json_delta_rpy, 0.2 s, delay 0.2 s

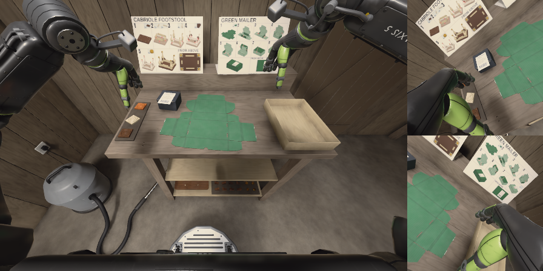R 544 -228 1200, 0 0 -100, 100 0 0, 96, tips 15 -12 123, 21 106 124, 4 106 125, -13 107 122, -28 104 102. L 503 233 1160, 0 0 -100, -100 0 0, 96, tips 16 12 123, 21 -106 124, 4 -106 125, -13 -107 122, -28 -104 102. Base. Head 0 49. Camera 102 0 1408, 66 0 -75, 0 -100 0

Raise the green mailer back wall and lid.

{"left": {"grip": 0.42, "thumb": {"thumb_x": -4.9, "thumb_y": -56.3, "thumb_z": -35.8}, "index": {"index_x": 3.0, "index_y": -11.2, "index_z": -11.4}, "middle": {"middle_x": -0.1, "middle_y": -26.4, "middle_z": -17.1}, "ring": {"ring_x": -3.2, "ring_y": -24.0, "ring_z": -17.3}, "little": {"little_x": -8.3, "little_y": -14.4, "little_z": -13.3}}}
